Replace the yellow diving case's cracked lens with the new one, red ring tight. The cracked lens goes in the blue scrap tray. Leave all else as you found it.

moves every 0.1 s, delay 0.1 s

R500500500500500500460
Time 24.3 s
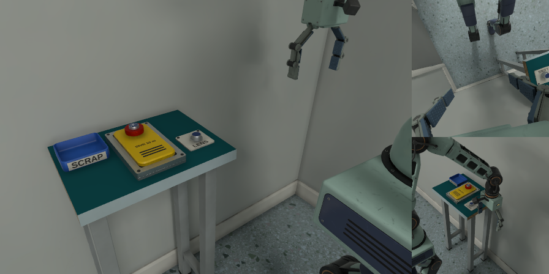C530 R570556434501600500413501450138e575437360

R494500499500506500460
R484501497500515500460
R472502495500524500460
R461502494500530500460
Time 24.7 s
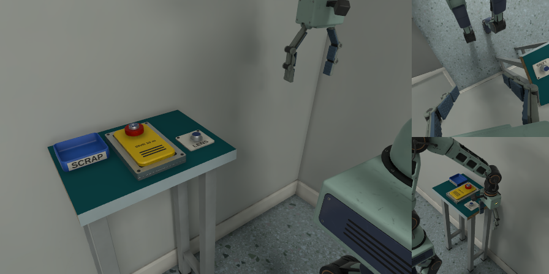C530 R564556433501600501405501469102e573437360

R451502492500534500468
R443502491500536500500
R441503490500536500500
R440503490500535501500
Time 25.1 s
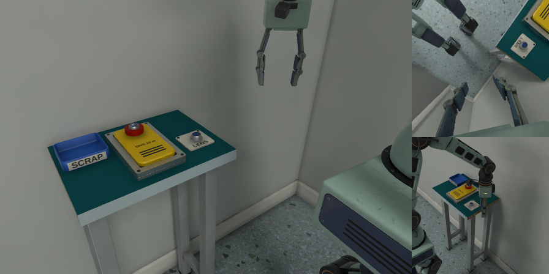C530 R540557429501600501402501521070e565438360

R439503490500536501500
R440503490500536501500
R439504490500536501500
R440504491500535501500
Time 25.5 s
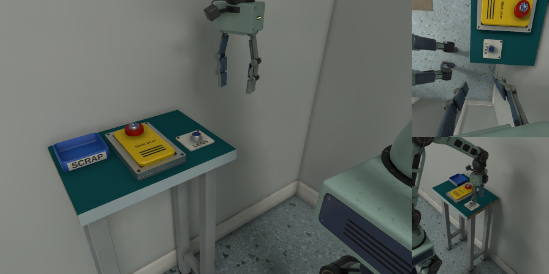C530 R513559425501600500428500569070e552443361

R440505491500535501500
R440506490500536501500
R440507490500536500500
R439509490500536500500
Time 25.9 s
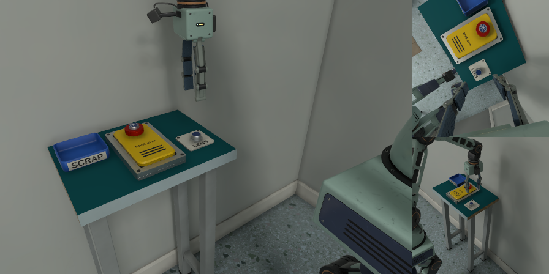C530 R486561421501600500473500596070e536451361

R443512491500536501500
R448513492501535501500
R456514494501535501500
R465516495500535501500
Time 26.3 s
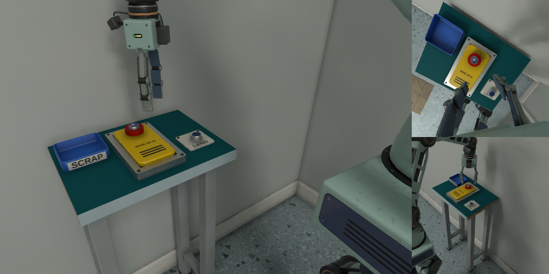C530 R463567418501600500527500596070e520464360

R474514496500533501500
R483511498500526501500
R491507499500516501500
R497503500500507500500
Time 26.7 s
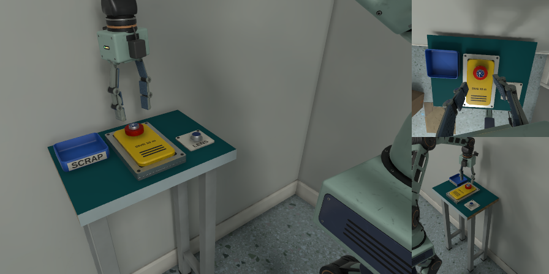C530 R455572417500600499562500579070e513472359

hold
hold
R501501501
R499506503
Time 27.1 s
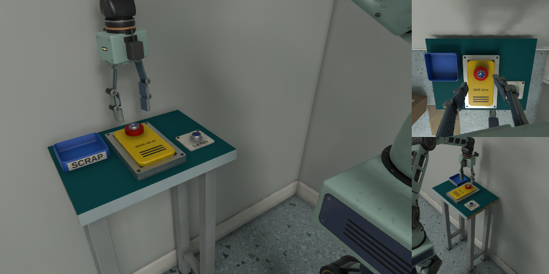C530 R454572417500600500563500578070e513472359

R498512505
R497518506
R497521505
R498519503501500501500
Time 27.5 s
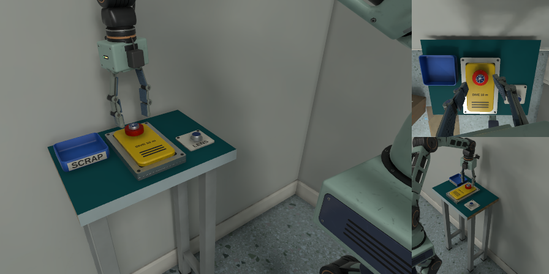C530 R453579419500600499563500578070e511477361

R500516501
R501510500
R500505500
R500502500
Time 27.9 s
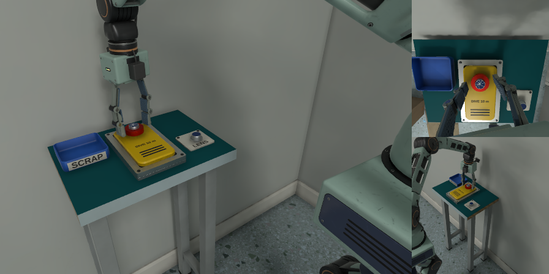C530 R453584419500600500563500578070e510478361

hold
R500500500500500500471
hold
hold
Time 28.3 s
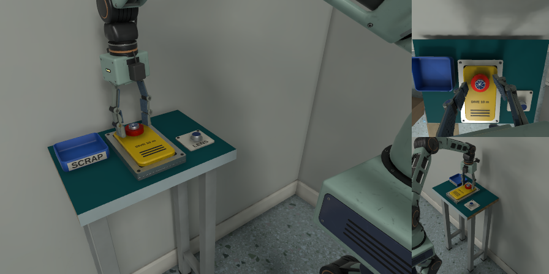C530 R453584419500600500563500578062e510478361

hold
hold
hold
hold
R501500500500500500493
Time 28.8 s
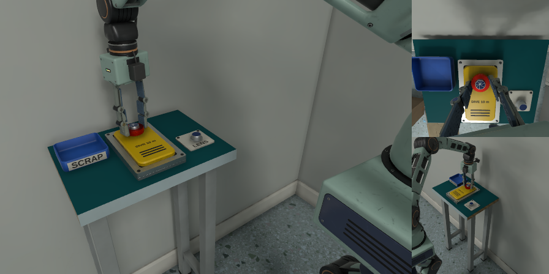C530 R453584419499600500563500578047e510478361

R501500500500500500504
hold
hold
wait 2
R500500500500489500500
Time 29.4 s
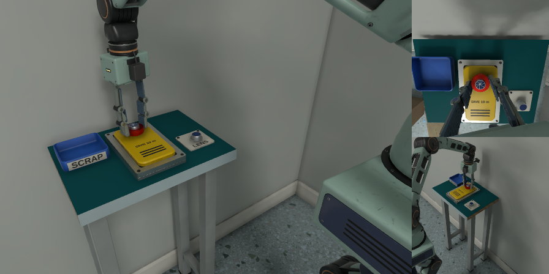C530 R453584419499600500563500578047e510478361

R500500500500477500500
R501500500500464500500
R501500500500453500500
R501500500500448500500
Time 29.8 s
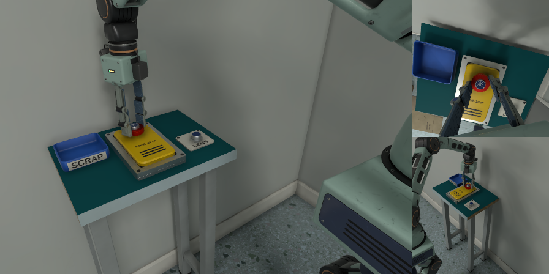C530 R453584419500600500526500597047e512477365

R501500500500447500500
R501500500500448500500
R501500500500447500500
R501500500500446501500
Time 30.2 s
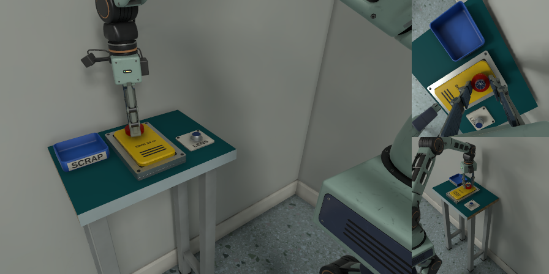C530 R453584419500600500448500586047e515476369

R501500500500448501500
R501500500500448500500
R501500500500447500500
R501500500499447500500
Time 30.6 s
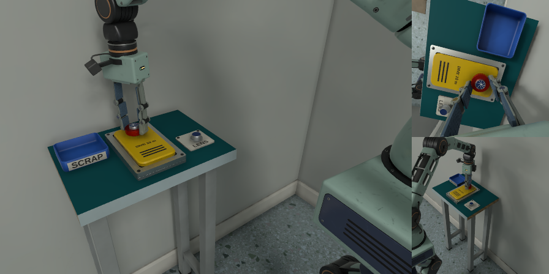C530 R453584419500600500403500523047e518475374

R501500500499448500500
R501500500500447500500
R501500500500447501500
R501500500499447500500
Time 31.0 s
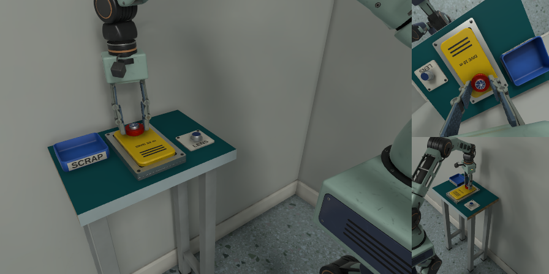C530 R453584419500600500416500446047e521475379

R501500500499448500500
R501500500499448500500
R501500500499448500500
R501501500499447500500
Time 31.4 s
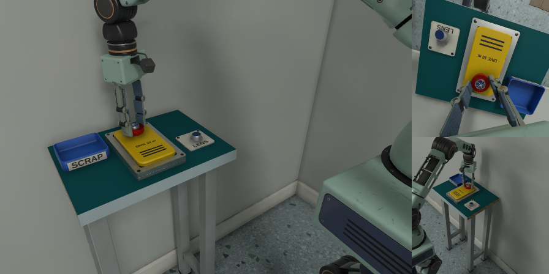C530 R453584419500600500481501402047e524476384

R501501500499448500500
R501501500499447500500
R501501499499448500500
R501500499499447500500
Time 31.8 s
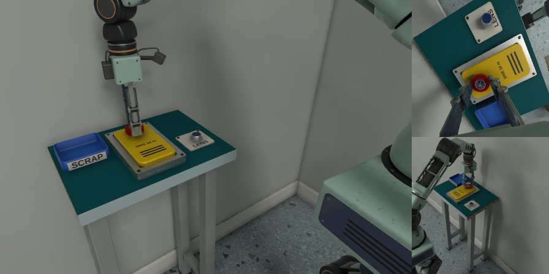C530 R453584419500600501556501417047e527477389

R501500499499447500500
R501500499499447500500
R501500499500447500500
R501500499500447500500
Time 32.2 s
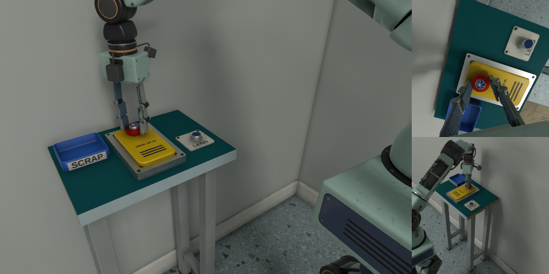C530 R453584419500600500596500473047e530479393

R501500499499448500500
R501500499499447500500
R501500499499449500500
R502500499499452500500
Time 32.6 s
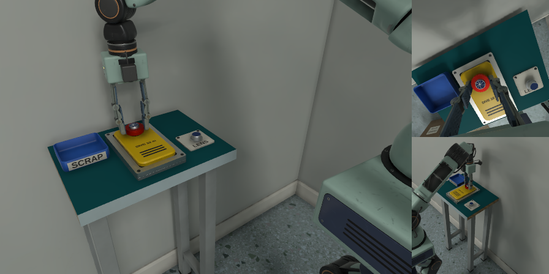C530 R453584419500600501581500558047e533483398

R502500499499459500510
R502500499499476500500
R501500500500492500500
hold
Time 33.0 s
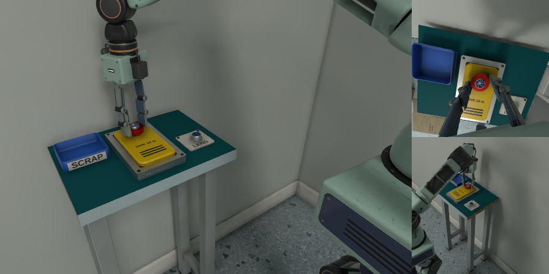C530 R454584419500600500545500589057e534484400

hold
hold
R500501499500520500500
R500501499500541500500
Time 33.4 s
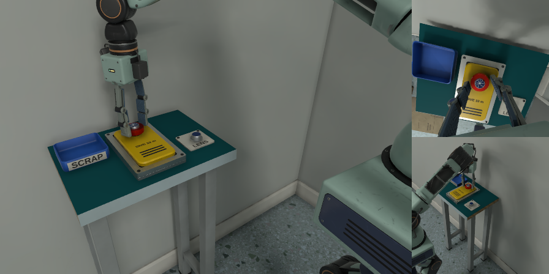C530 R454584419500600500548500588057e534483399

R499499500500550500500
R499499501500553500500
R500500500500554500500
R500500500500555499500
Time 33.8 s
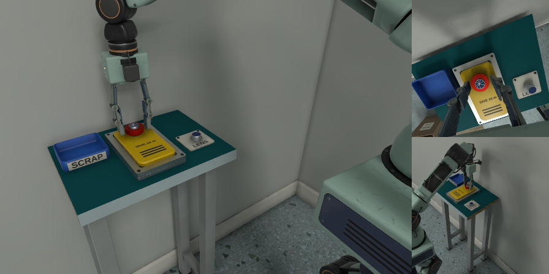C530 R453584419500600500596500529057e531480395

R500500500500554499500
R500500500500555500500
R500499500501555500500
R500499500500555499500
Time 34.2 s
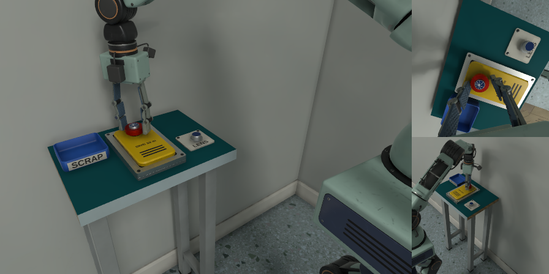C530 R453584419500600500586500450057e528477390

R500501499500555499500
R500500501500555500500
R500499500500555500500
R500500500500554499500
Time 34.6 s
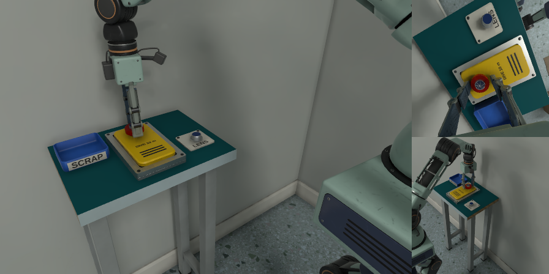C530 R453584419500600500521500402057e525476385

R500501500500554499500
R500500500501555500500
R500500500501555500500
R500500500500554500500
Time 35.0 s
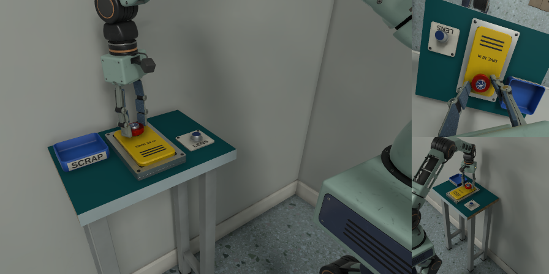C530 R454584419500600500442500419057e521475379

R500500500500555499500
R500500500500554499500
R499500500500554500500
R500500500500555500500
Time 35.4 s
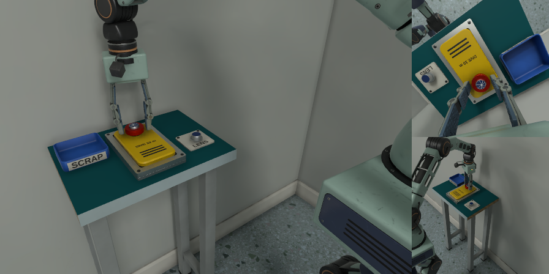C530 R453584419500600500401500487057e518475374

R500500500500555500500
R500500500500555500500
R500500500500556499500
R500500500500554499500
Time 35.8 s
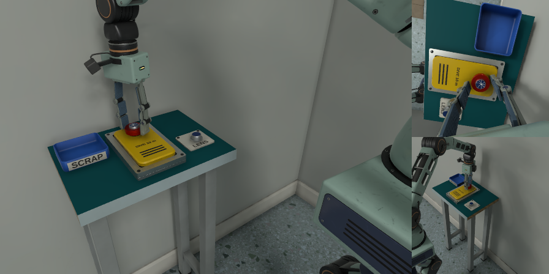C530 R453584419500600500425500566057e515475369

R500500500500554500500
R500500500500554500500
R500500500500554499500
R500501500500553499500
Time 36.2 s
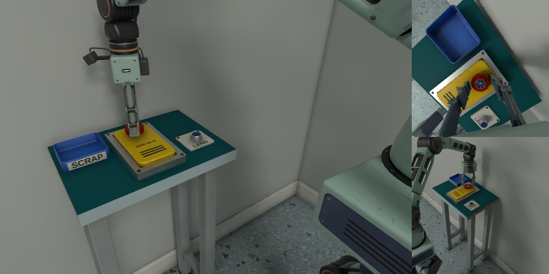C530 R453584419499600500498500600057e512477364

R500500500500548500500
R500500500500542500500
R500500500500525499500
hold
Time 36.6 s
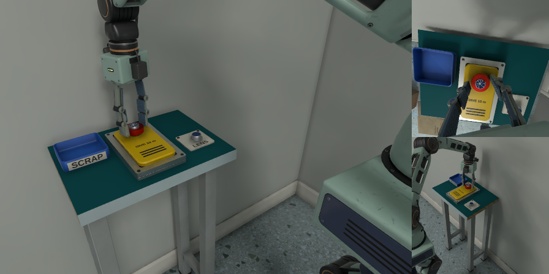C530 R453584419499600500561500579057e509479360

R500500500
R500500500500500500485
hold
hold
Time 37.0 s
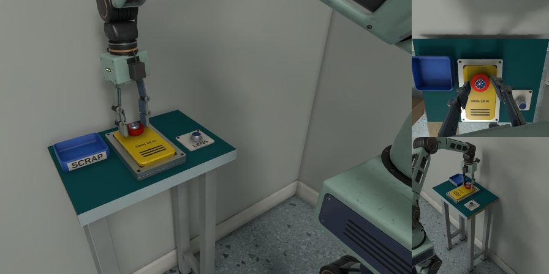C530 R453584419500600500563500578051e509479360

hold
R500500500500496500500
R500500500500480500493
R500500500500462501504
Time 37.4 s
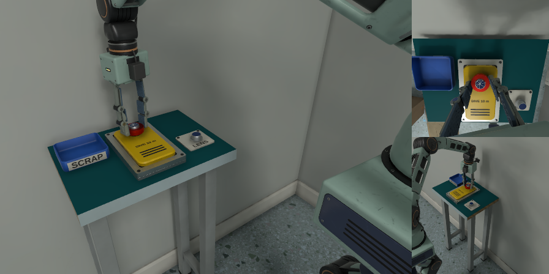C530 R453584419500600500558500581047e510479361

R500500500500451501500
R500500500500447501500
R500500500500446500500
R500500500500445500500
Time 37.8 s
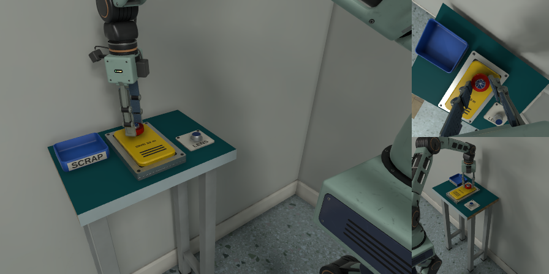C530 R453584419500600500488500599047e513476365

R500500500500445501500
R500500500499445501500
R501500500500446500500
R501500500500444500500
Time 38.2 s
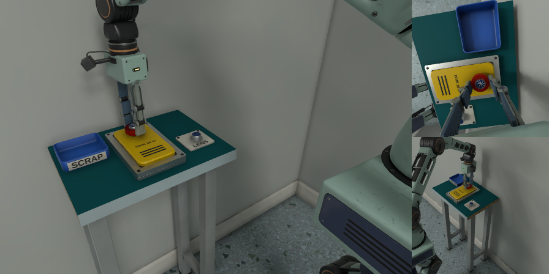C530 R453584419500600500419500558047e516475371

R500500500500445500500
R501500500499445500500
R501500500499445500500
R501500500499445500500
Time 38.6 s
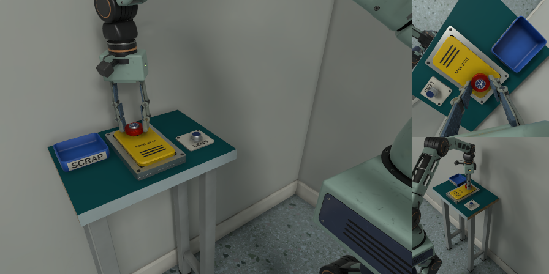C530 R453584419500600500402500479046e519475376

R501500500500445500500
R501500500500446500500
R501500500499446500500
R501500500499446500500
